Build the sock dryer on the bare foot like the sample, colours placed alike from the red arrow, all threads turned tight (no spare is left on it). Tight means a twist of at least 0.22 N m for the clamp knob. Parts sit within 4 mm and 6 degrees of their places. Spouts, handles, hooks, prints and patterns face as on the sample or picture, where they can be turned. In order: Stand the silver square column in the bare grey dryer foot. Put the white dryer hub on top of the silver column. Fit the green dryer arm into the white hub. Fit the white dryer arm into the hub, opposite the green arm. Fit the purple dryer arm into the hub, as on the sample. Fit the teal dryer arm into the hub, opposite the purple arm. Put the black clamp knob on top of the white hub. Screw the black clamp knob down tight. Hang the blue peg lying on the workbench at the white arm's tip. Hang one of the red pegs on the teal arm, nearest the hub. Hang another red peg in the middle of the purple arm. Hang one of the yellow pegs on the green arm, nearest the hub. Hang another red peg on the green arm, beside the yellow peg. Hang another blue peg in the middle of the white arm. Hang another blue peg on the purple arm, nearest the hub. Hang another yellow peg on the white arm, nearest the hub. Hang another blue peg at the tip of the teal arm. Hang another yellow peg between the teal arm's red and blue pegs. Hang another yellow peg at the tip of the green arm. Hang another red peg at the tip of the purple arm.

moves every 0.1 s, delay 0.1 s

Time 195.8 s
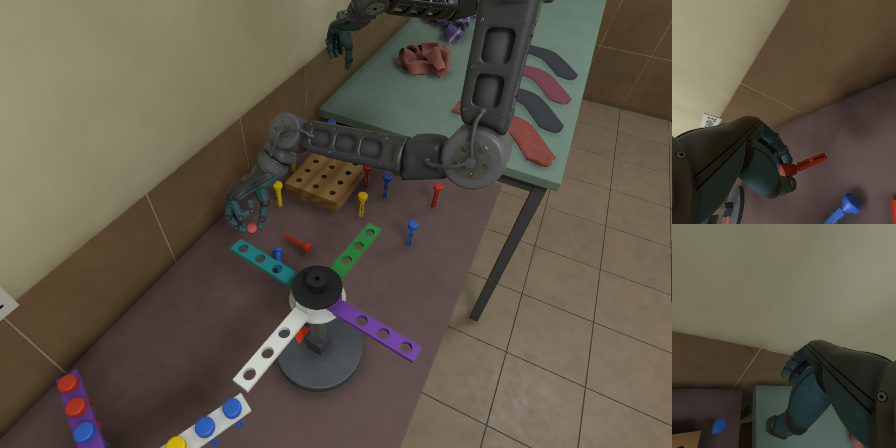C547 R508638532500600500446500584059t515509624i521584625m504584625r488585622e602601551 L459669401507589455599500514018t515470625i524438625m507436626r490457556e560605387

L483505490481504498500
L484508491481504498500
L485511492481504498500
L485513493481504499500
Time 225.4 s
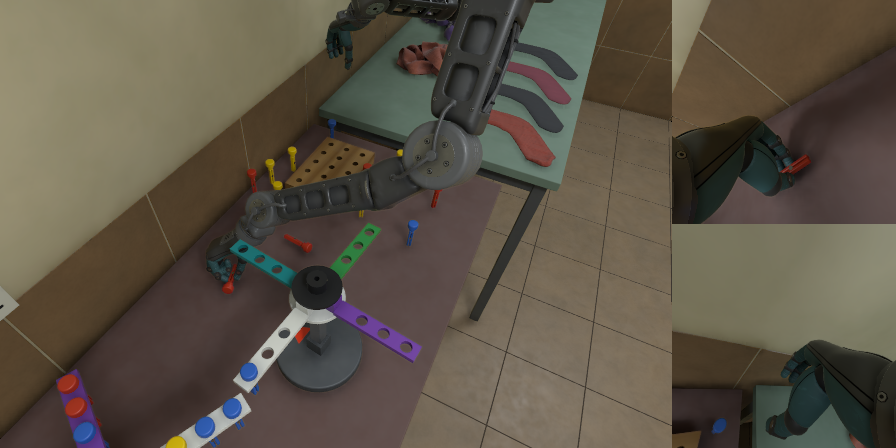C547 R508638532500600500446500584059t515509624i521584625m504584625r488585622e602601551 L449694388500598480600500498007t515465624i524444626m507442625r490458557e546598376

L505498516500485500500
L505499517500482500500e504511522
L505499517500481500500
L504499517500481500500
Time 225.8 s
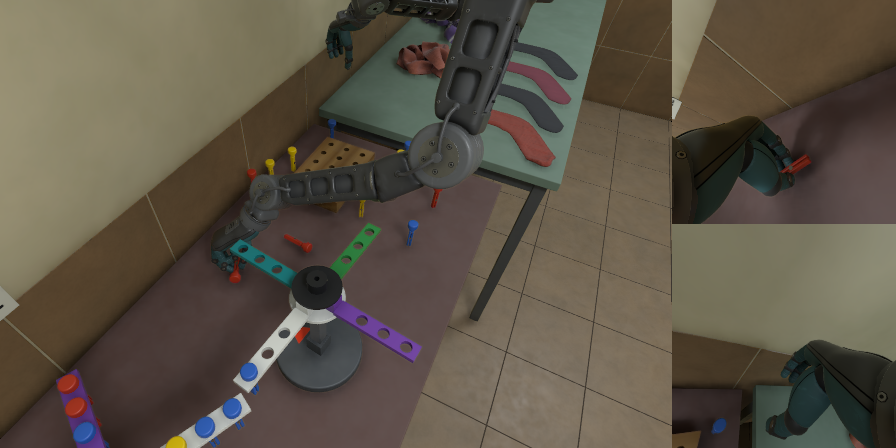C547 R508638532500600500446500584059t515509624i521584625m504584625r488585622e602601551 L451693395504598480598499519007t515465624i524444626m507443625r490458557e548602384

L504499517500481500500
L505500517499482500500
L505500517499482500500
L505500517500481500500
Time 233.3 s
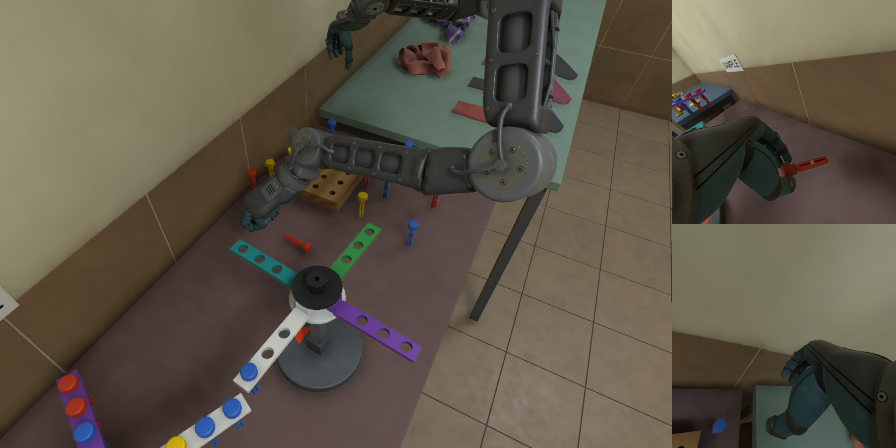C547 R508638532500600500446500584059t515509624i521584625m504584625r488585622e602601551 L467665404492599515586500551019t516470624i523436625m506435625r489457556e564588360

L503465485487513494500
L505465483487513494500
L506464482487513495500
L506464480487513496500
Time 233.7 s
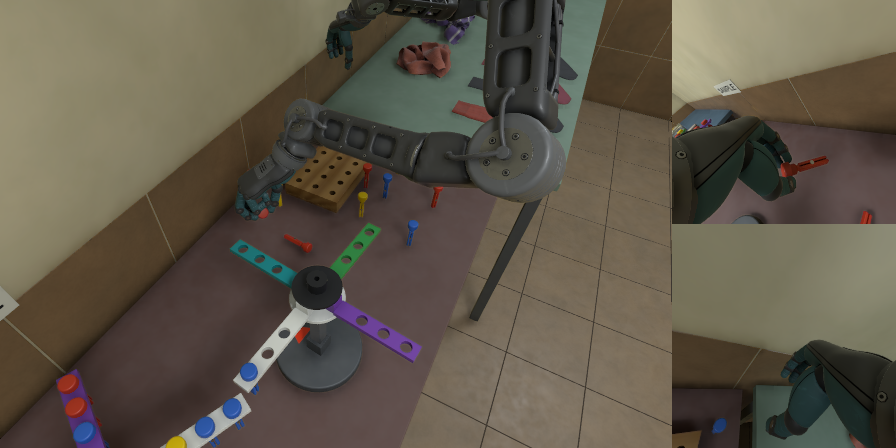C547 R508638532500600500446500584059t515509624i521584625m504584625r488585622e602601551 L470650397502600497594499534019t516470624i523436625m506435625r489457556e560577349

L507466479487513496500
L507468479486513496500
L507470479486513497500
L507473479486513498500
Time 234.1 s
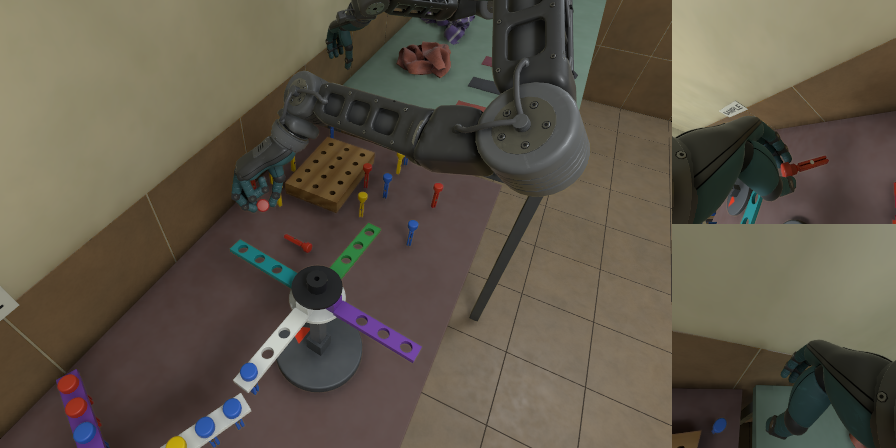C547 R508638532500600500446500584059t515509624i521584625m504584625r488585622e602601551 L472636388505597478599499516019t516470624i523436625m506435625r489457556e558562341

L508476479486513499500
L507478480486513500500
L506481481486513500500
L506484482486513500500
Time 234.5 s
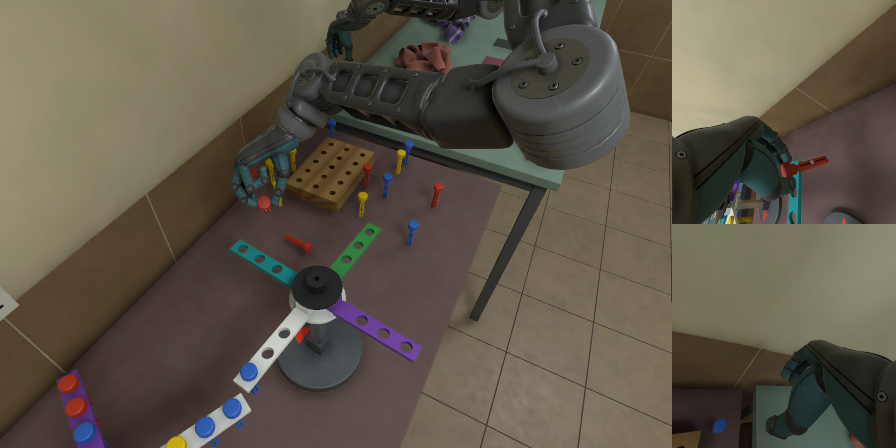C547 R508638532500600500446500584059t515509624i521584625m504584625r488585622e602601551 L475627379500591459600499498019t516470624i523436625m506435625r489457556e555544335

L507486483486513501500
L508490483486513502500
L507493482486513503500
L507497482486513503500
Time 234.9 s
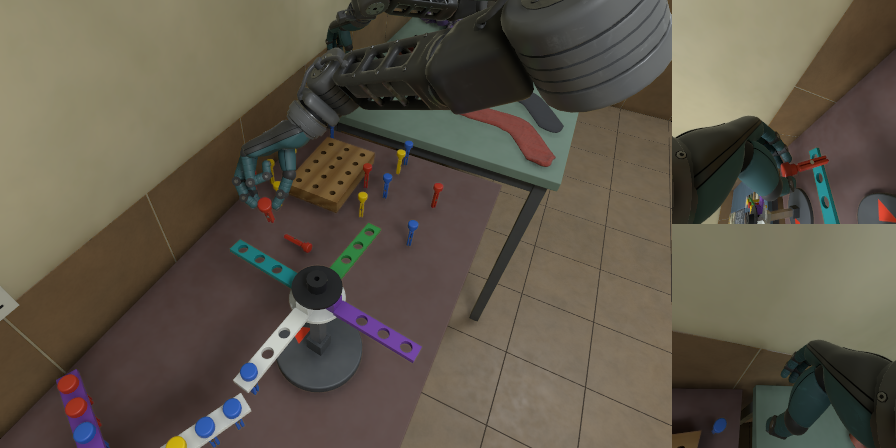C547 R508638532500600500446500584059t515509624i521584625m504584625r488585622e602601551 L478621372489581443598499480019t516470624i523436625m506435625r489457556e552528334

L508501482486513504500
L508506482487513504500
L509511481487513505500
L508514484489511505500
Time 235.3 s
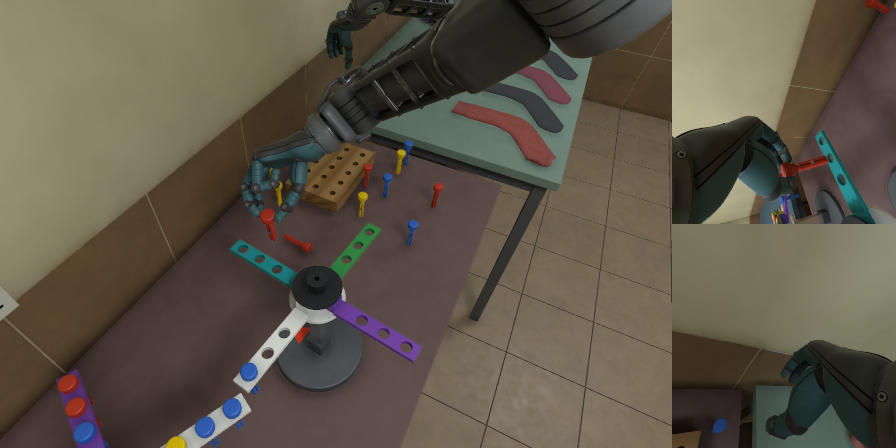C547 R508638532500600500446500584059t515509624i521584625m504584625r488585622e602601551 L480621364474568432593498462019t516470624i523436625m506435625r489457556e549521335

L506517488492508504500
L503514494495505502500
L501509497
hold
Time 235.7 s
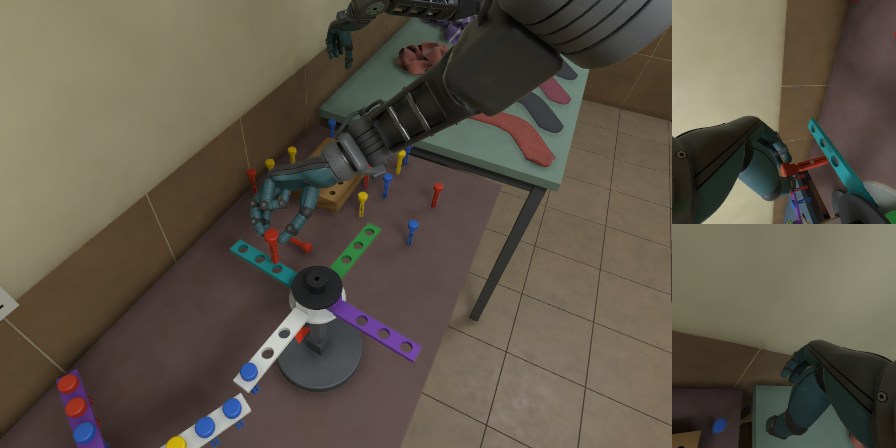C547 R508638532500600500446500584059t515509624i521584625m504584625r488585622e602601551 L482627360463559428588498453019t516470624i523436625m506435625r489457556e551526334

hold
L500500500
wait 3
L500503500498500500500
L500506500496500499500
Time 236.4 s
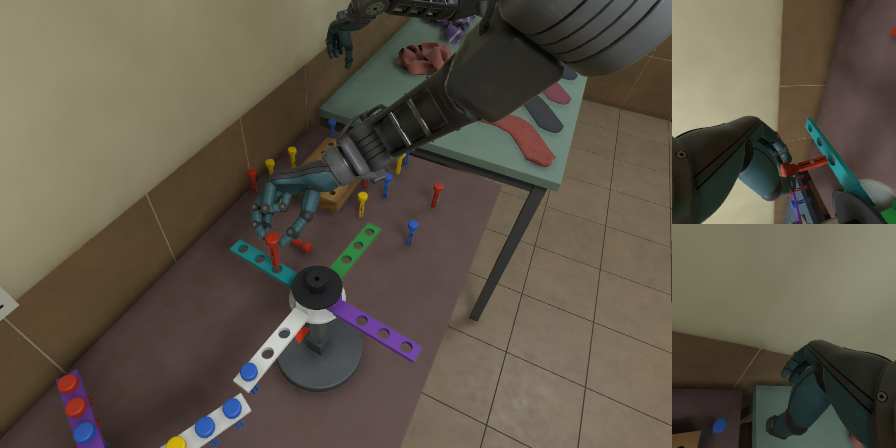C547 R508638532500600500446500584059t515509624i521584625m504584625r488585622e602601551 L482628359463559428588497453019t516470624i523436625m506435625r489457556e552527334

L500508501
L500510500
L500516500
L500522500
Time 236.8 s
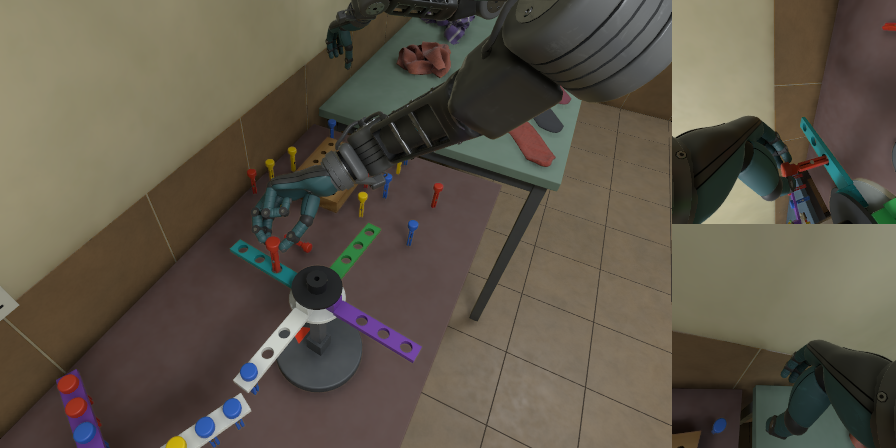C547 R508638532500600500446500584059t515509624i521584625m504584625r488585622e602601551 L482632359464557426588495453019t516470624i523436625m506435625r489457556e554534334

L500525501
L500525501
L500521500
L500515500t500495499i500502500m500503499
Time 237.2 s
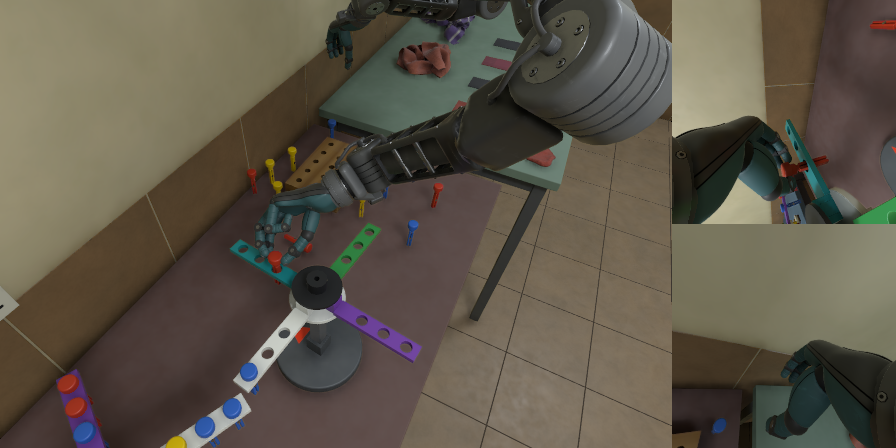C547 R508638532500600500446500584059t515509624i521584625m504584625r488585622e602601551 L482642360464557426588495453019t516470624i523436625m506435625r489457556e560545335

L500507500t500498500i500501500m500501500
Lt500501500i500499500m500499500
Lt500503500i500497500m500497500
Lt500505500i500495500m500495500
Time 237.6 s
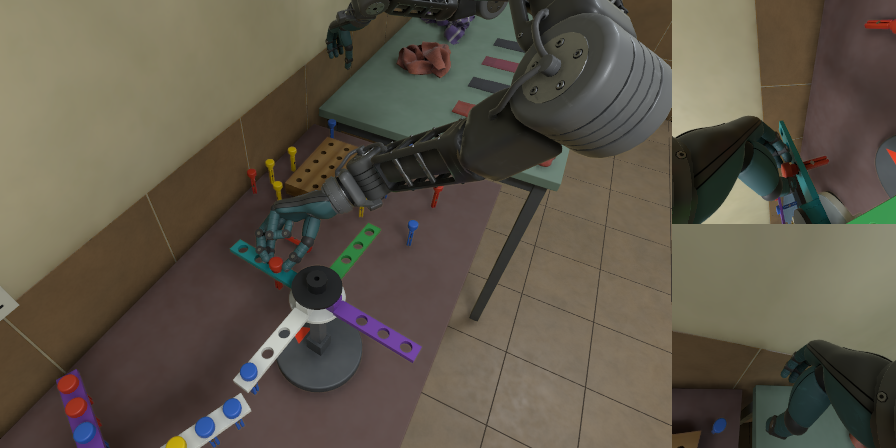C547 R508638532500600500446500584059t515509624i521584625m504584625r488585622e602601551 L482644360464557426588495453023t515472624i523434625m506433625r489457556e561547336

Lt500507500i500494500m500494500r500502504
Lm500496500r501503506
Lr501502507
Lr500500506
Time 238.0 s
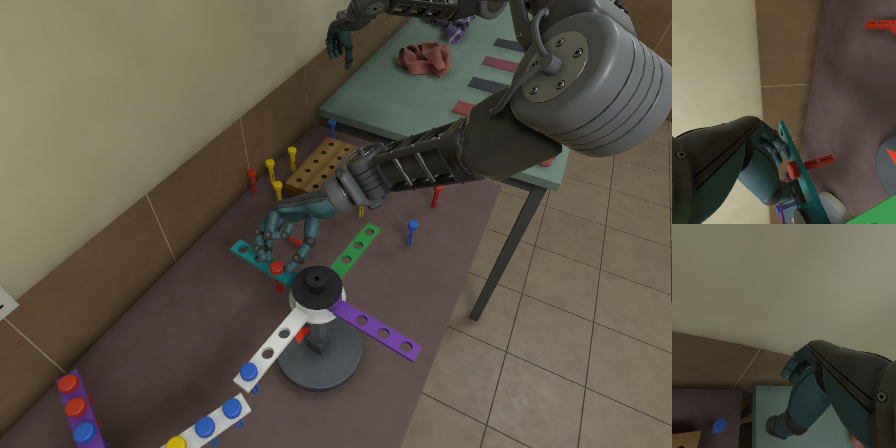C547 R508638532500600500446500584059t515509624i521584625m504584625r488585622e602601551 L482644360464557426588495453035t515478624i523429625m506428625r490460561e561547335

hold
hold
L502493505r500500501
L504485512501499499500
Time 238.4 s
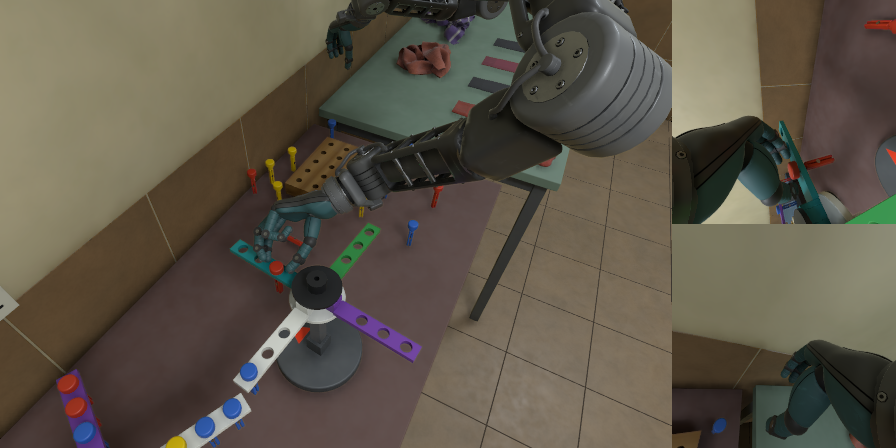C547 R508638532500600500446500584059t515509624i521584625m504584625r488585622e602601551 L482643360464557426588495453035t515478624i523428625m506428625r490459565e560547335

L502476522504496498500
L498471529507492497500
L494469535509490496500
L491473538511489496500
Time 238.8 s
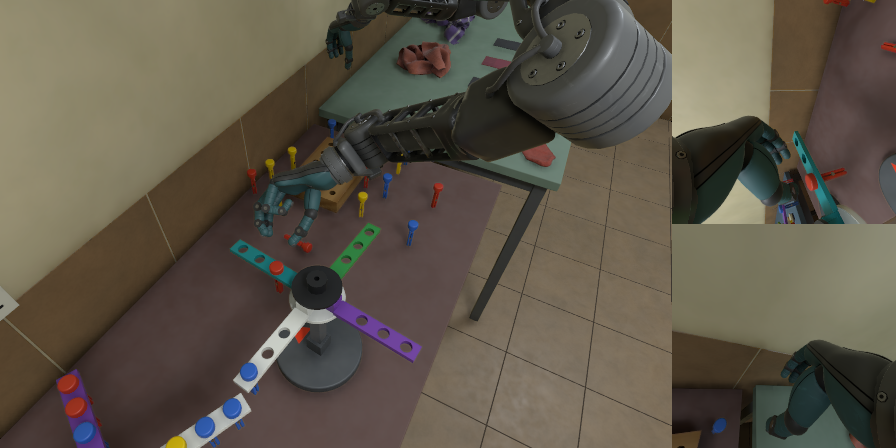C547 R508638532500600500446500584059t515509624i521584625m504584625r488585622e602601551 L482632371473565429592495461035t515478624i523428625m506428625r490460566e558545335

L488484539511489497500
L488496538510490497500
L492508529507493498500
L495513516
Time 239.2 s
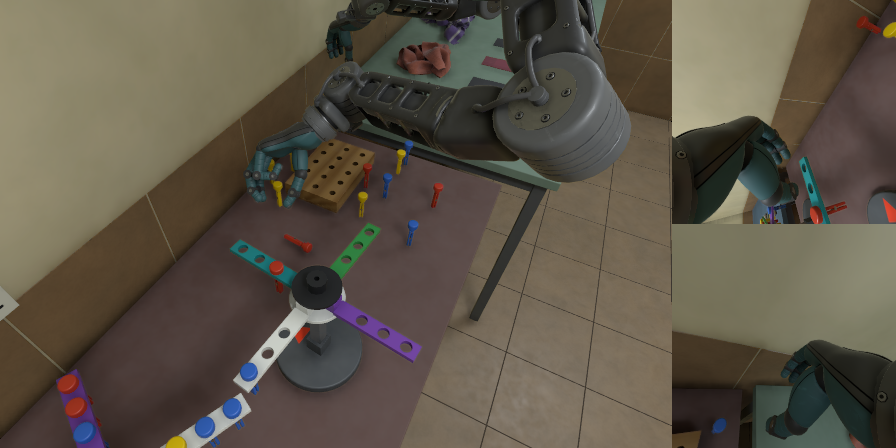C547 R508638532500600500446500584059t515509624i521584625m504584625r488585622e602601551 L478630386485575435596496473035t515478624i523428625m506428625r490460566e560562341

L498511505501499500500
hold
hold
hold
hold
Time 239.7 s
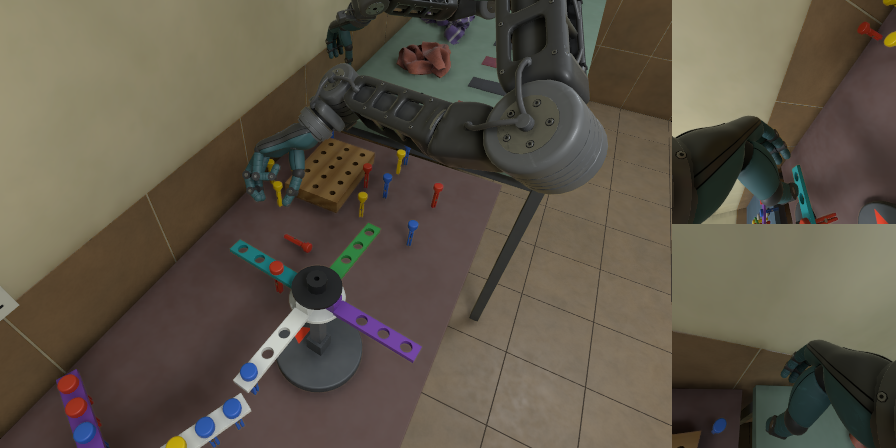C547 R508638532500600500446500584059t515509624i521584625m504584625r488585622e602601551 L478633387485575436596496474035t515478624i523428625m506428625r490460566e561566343

hold
B500500503
B500500513
B500500528
B500500544
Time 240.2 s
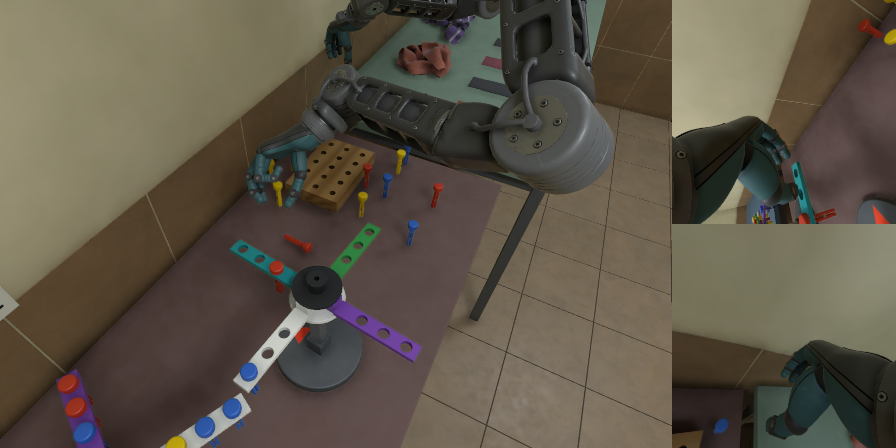C547 R506638530500600500444500583059t515509624i521584625m504584625r488585622e600601552 L481633384488575435597497477035t515478624i523428625m506428625r490460566e565566342

B500500557
B500500567
B500500575
B500500579
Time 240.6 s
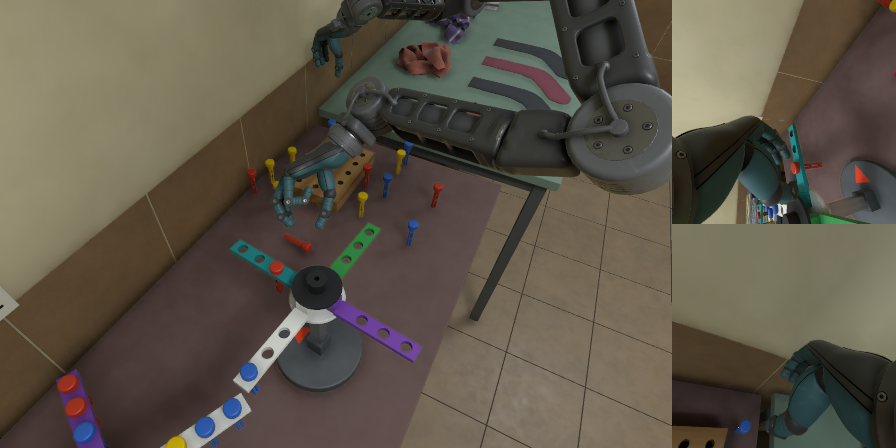C547 R497638516500600500430500571059t515509624i521584625m504584625r488585622e586601555 L499633368499575434600497495035t515478624i523428625m506428625r490460566e589566342

B501500579
B501500576
B500501569
B500501560
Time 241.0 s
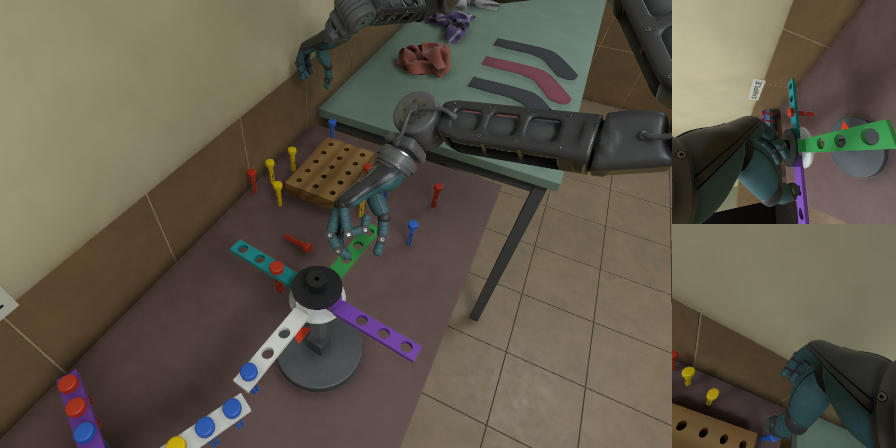C547 R490638499500600500416500555059t515509624i521584625m504584625r488585622e569601555 L523633355513575436599497516035t515478624i523428625m506428625r490460566e617566348

B500500548
B500499534
B500500518
hold
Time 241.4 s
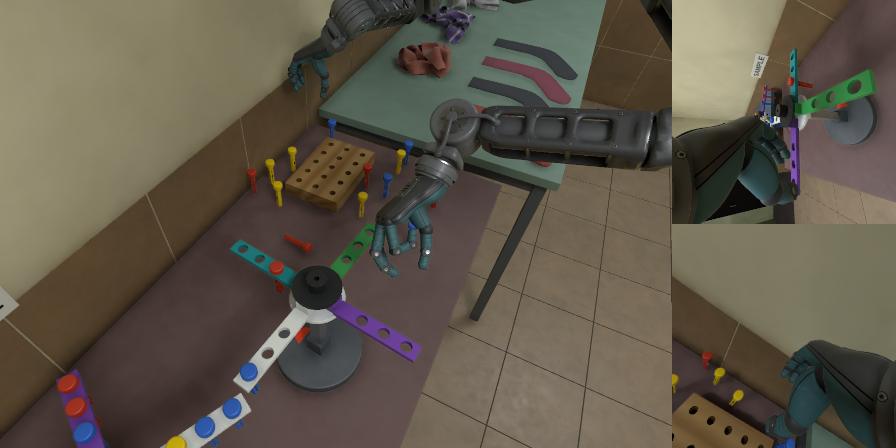C547 R489638490500600500411500546059t515509624i521584625m504584625r488585622e560601554 L536633350520575437596497526035t515478624i523428625m506428625r490460566e630566353

hold
hold
hold
hold
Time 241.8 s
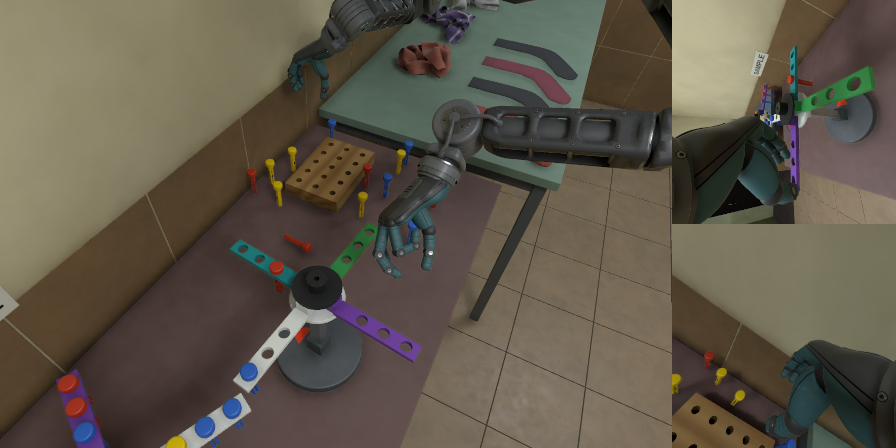C547 R489638490500600500411500546059t515509624i521584625m504584625r488585622e560601554 L536633350520575437596496526035t515478624i523428625m506428625r490460566e630566353

hold
L499499501
L497491507501499500500
L493483514503498501500
L486482521508495503500
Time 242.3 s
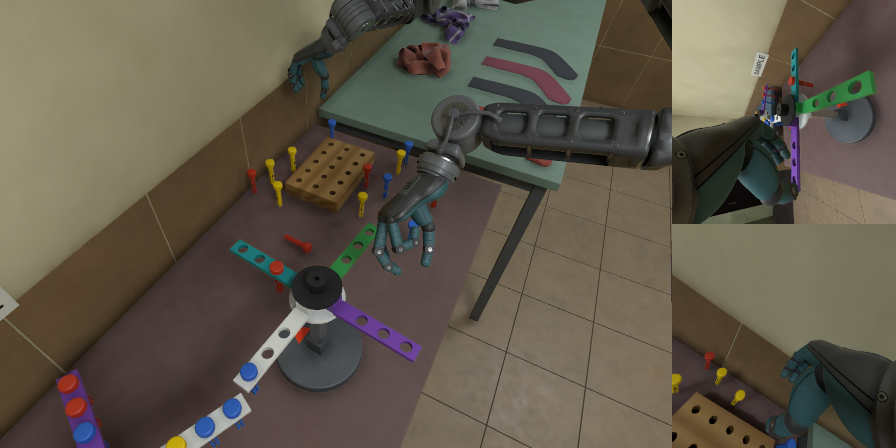C547 R489638490500600500411500546059t515509624i521584625m504584625r488585622e560601554 L535629352520576439596497527035t515478624i523428625m506428625r490460566e629567354

L481488523513492504500
L478498523516490506500
L478505523516490506500
L477512524516491507500
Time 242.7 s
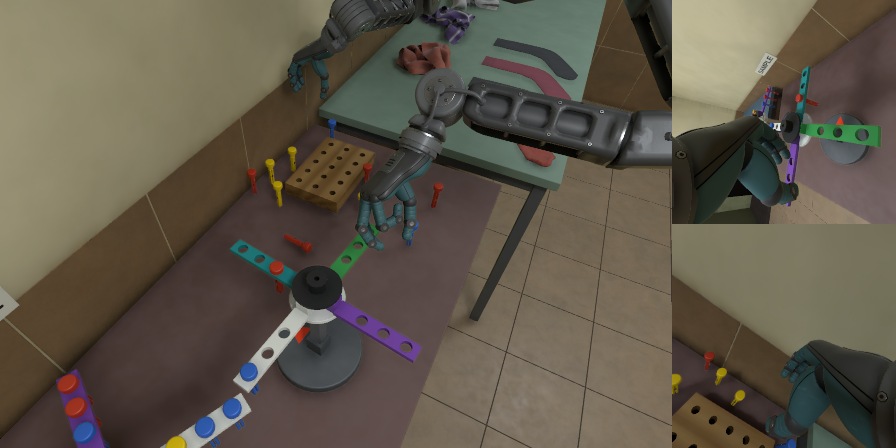C547 R489638490500600500411500546059t515509624i521584625m504584625r488585622e560601554 L527628362521588457592497538035t515478624i523428625m506428625r490460566e624578359

L476515527515491507500
L475519530515490508500
L475522534515490509500e484528526
L476527535515490509500
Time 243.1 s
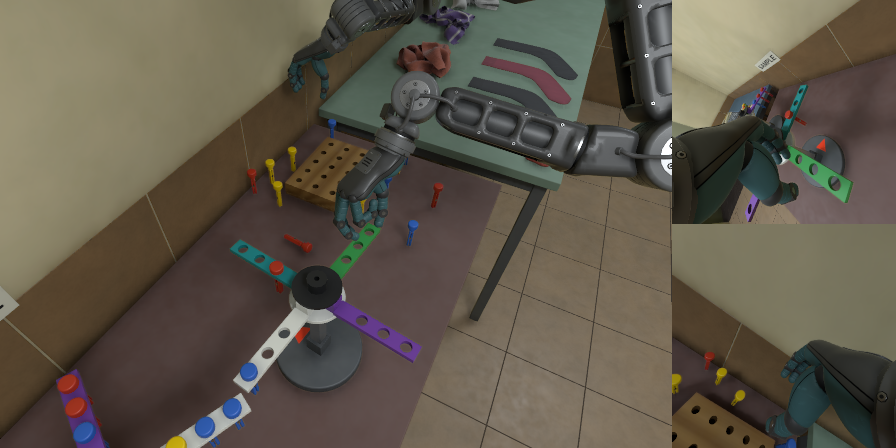C547 R489638490500600500411500546059t515509624i521584625m504584625r488585622e560601554 L516636375515597480586497550035t515478624i523428625m506428625r490460566e617590369

L477530535514490509500
L480534534514490510500
L482536533513491511500
L484538529513491511500
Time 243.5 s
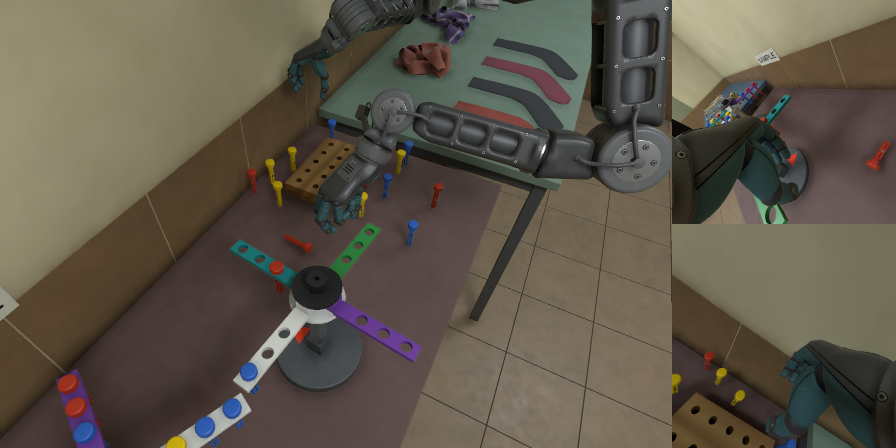C547 R489638490500600500411500546059t515509624i521584625m504584625r488585622e560601554 L507649389503600500579498561035t515478624i523428625m506428625r490460566e614599381

L485539527513490511500
L485540525513490512500
L486541524512490512500e499510528
L485541521511490513500
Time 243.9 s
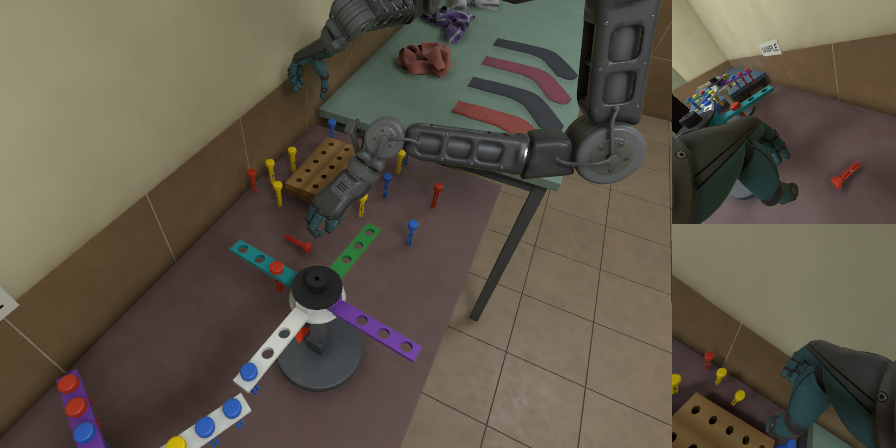C547 R489638490500600500411500546059t515509624i521584625m504584625r488585622e560601554 L500665400486598516570498571035t515478624i523428625m506428625r490460566e613604393

L485542519511490513500
L485544517511491514500
L486545515510491513500
L490539512507493510500e486506524
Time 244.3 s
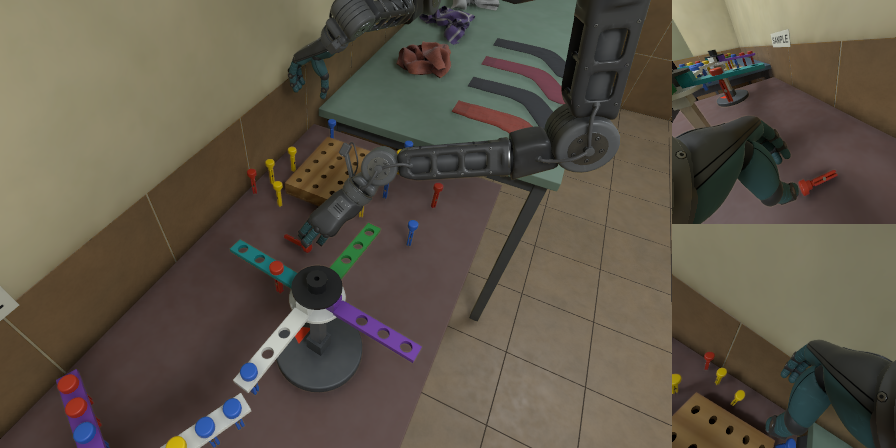C547 R489638490500600500411500546059t515509624i521584625m504584625r488585622e560601554 L494682408466590527560499580035t515478624i523428625m506428625r490460566e610608407

L493529508504495506500e486503510
L496515502501498503500e491501498
L499506500e496500495
Le499499493
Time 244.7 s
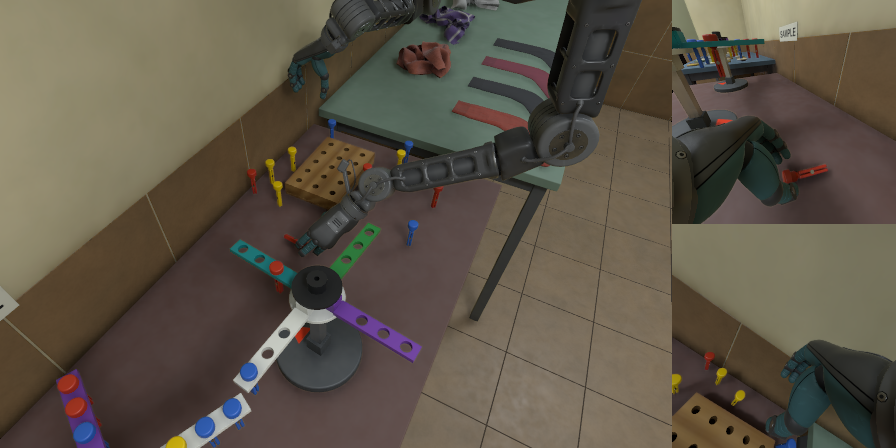C547 R489638490500600500411500546059t515509624i521584625m504584625r488585622e560601554 L491690410459587529557499582035t515478624i523428625m506428625r490460566e606609408

L500501500500500500500
L499500499
hold
hold
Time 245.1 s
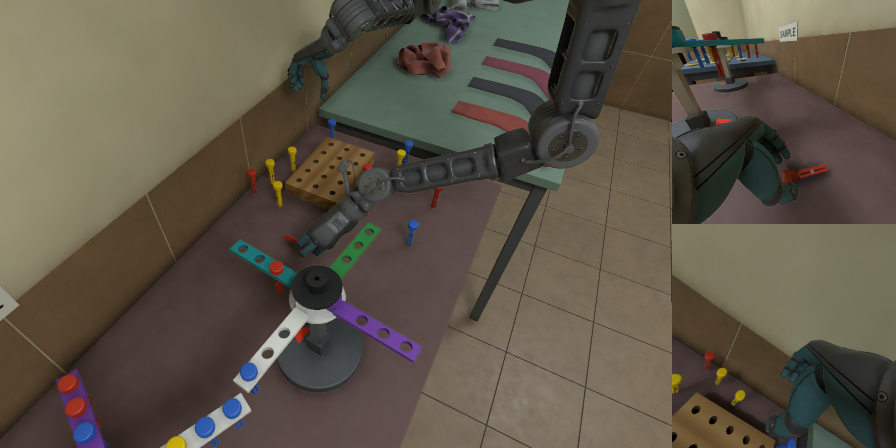C547 R489638490500600500411500546059t515509624i521584625m504584625r488585622e560601554 L491690410459587529557499582035t515478624i523428625m506428625r490460566e606608407

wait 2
L501505500501500500500
L501510500e496501499
L501512500
L500510500
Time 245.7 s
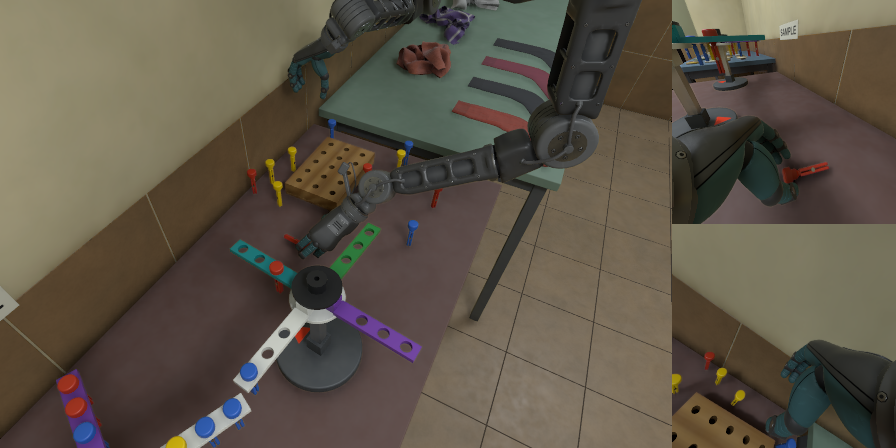C547 R489638490500600500411500546059t515509624i521584625m504584625r488585622e560601554 L492693410459586529557499582035t515478624i523428625m506428625r490460566e604609407

L501507501
hold
hold
Lt500495500i500505500m500505500
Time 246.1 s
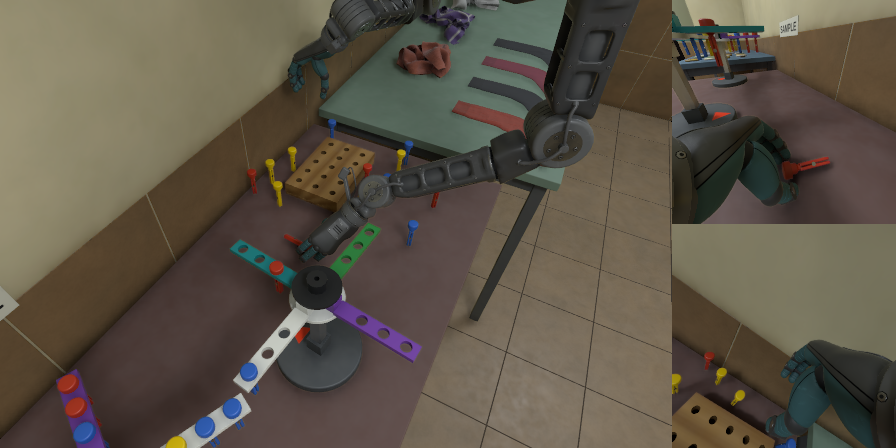C547 R489638490500600500411500546059t515509624i521584625m504584625r488585622e560601554 L492695410459586529557499582035t515478624i523428625m506428625r490460566e604609408

Lt500489500i500511500m500511500
Lt500494500i500505500m500505500
Lt500496499r500500499
Lt500493498i500501499m500502499r500500497
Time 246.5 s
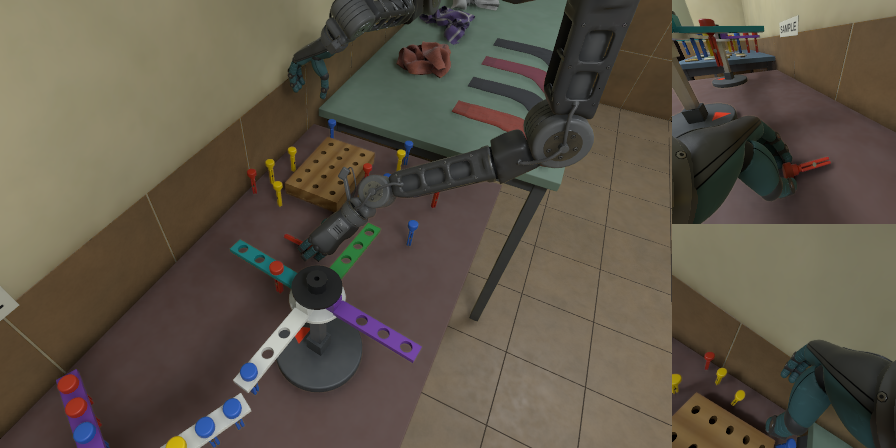C547 R489638490500600500411500546059t515509624i521584625m504584625r488585622e560601554 L492695410459586529557499582022t515472624i524435625m506434625r490460565e604609408

hold
Li499504499m500504499r500500497
Lr500500497
hold
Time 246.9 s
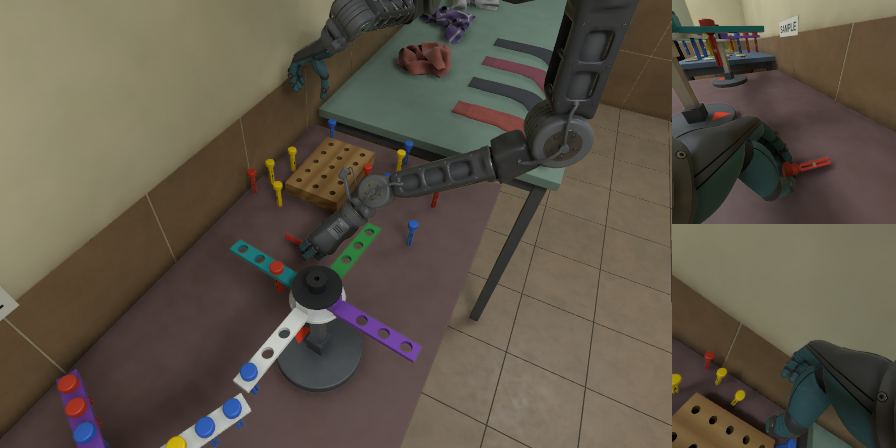C547 R489638490500600500411500546059t515509624i521584625m504584625r488585622e560601554 L492695410459586529557499582020t515470624i523435625m506435625r490459561e604609408

Lt501494499r500499497
hold
hold
L500488497499501498500m500504499r500499497
L501474493497503496500
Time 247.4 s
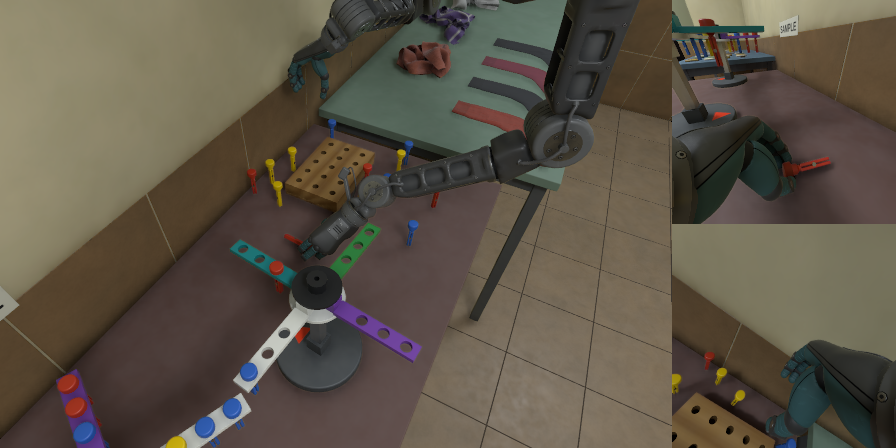C547 R489638490500600500411500546059t515509624i521584625m504584625r488585622e560601554 L492695410459587529557499582020t515470624i523435625m506435625r490458558e604609407

L504460488493506492500
L506453485491509489500e509490459
L507451484490511488500e505488457
L508453482489511488500e501487460
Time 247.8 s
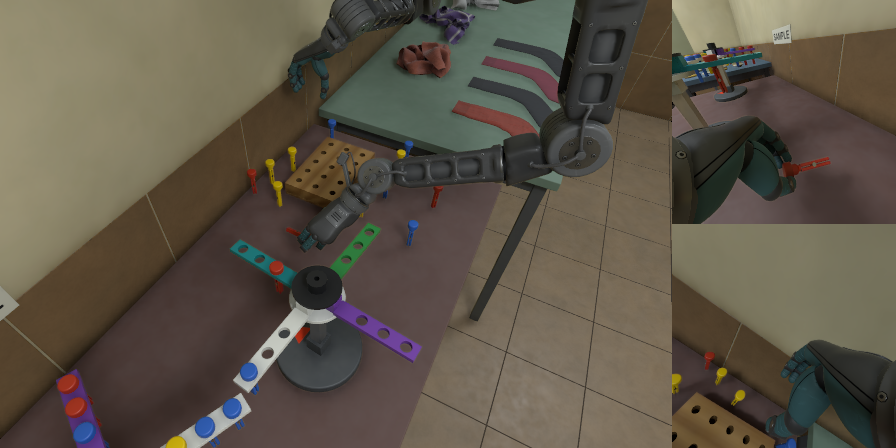C547 R489638490500600500411500546059t515509624i521584625m504584625r488585622e560601554 L494679405472593524564499577020t516470624i523435625m506435625r490458556e608605393

L509456481488511488500
L508457480488511488500
L509458479487511489500
L510459477487510489500
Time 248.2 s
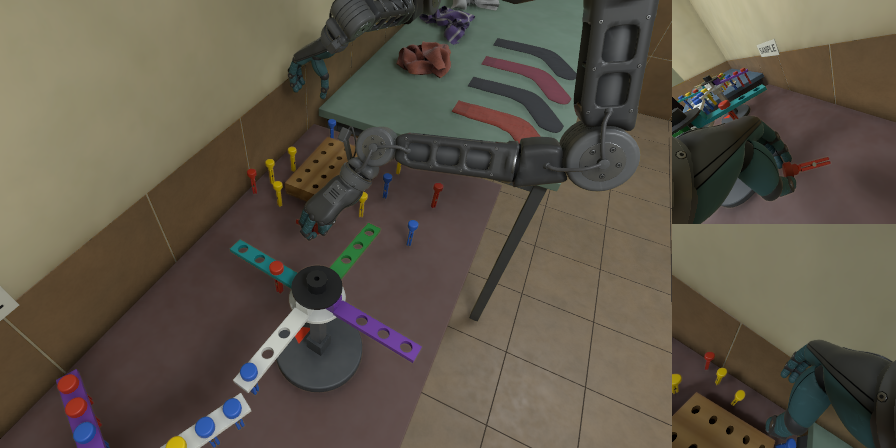C547 R489638490500600500411500546059t515509624i521584625m504584625r488585622e560601554 L498661397491599511575499566020t516470624i523435625m506435625r490458556e608600380

L511461476486510490500
L510462473486511490500e496482471
L511462471486511491500e498480470
L512463468486510491500e500478470
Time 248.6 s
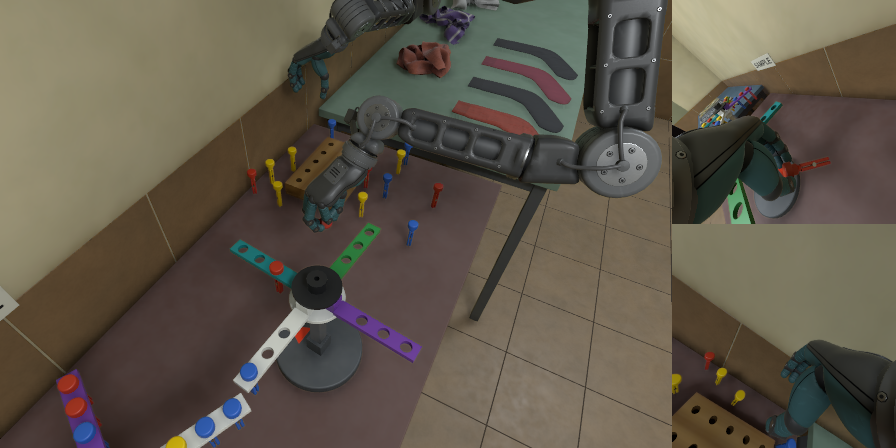C547 R489638490500600500411500546059t515509624i521584625m504584625r488585622e560601554 L503645386505600492584500554020t516470624i523435625m506435625r490458556e607593369

L513465466485510492500
L513466463485511493500
L511467460485511493500t499493498r500499500
L511468457484511493500
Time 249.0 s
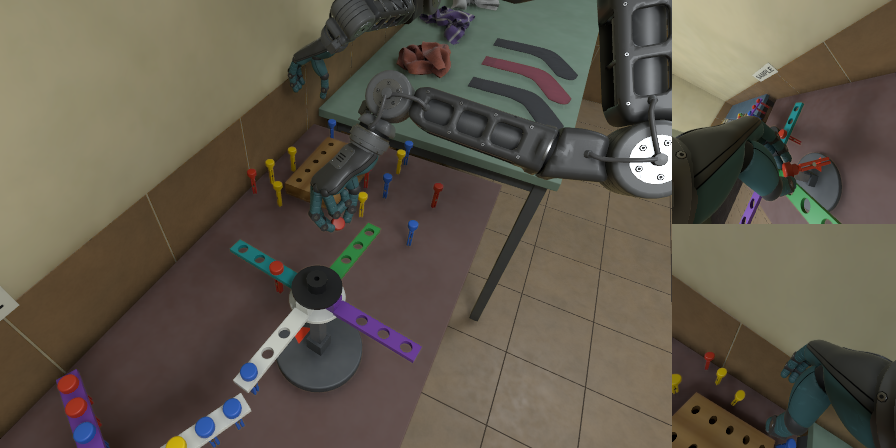C547 R489638490500600500411500546059t515509624i521584625m504584625r488585622e560601554 L509631371513595471591500541020t516470624i523435625m506435625r490458556e609583358

L509472457484510494500
L510477457484510495500t500495499i500503500
L512485459484511496500t501496500i500502500r500501501
L514492462484511496500
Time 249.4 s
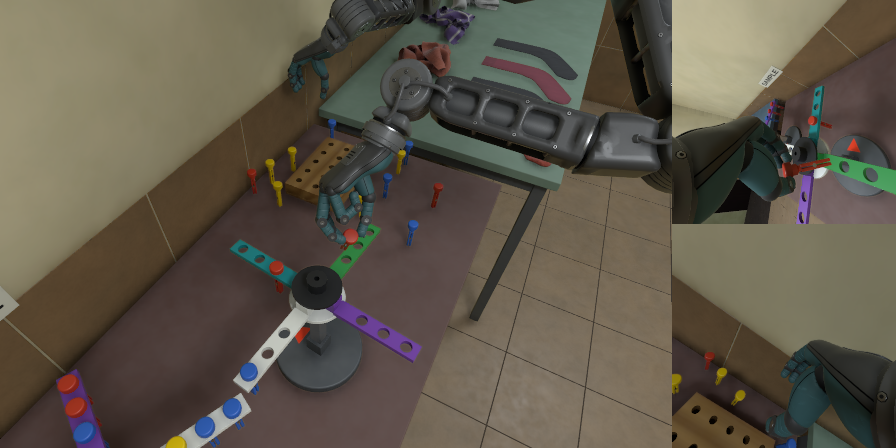C547 R489638490500600500411500546059t515509624i521584625m504584625r488585622e560601554 L513620353514585449596500527020t515470624i523436625m506435625r490457556e615570349

L517501466484511497500r500501502
L519506468483510497500t500495499m500503499
L521513470483510498500
L521517473484510499500
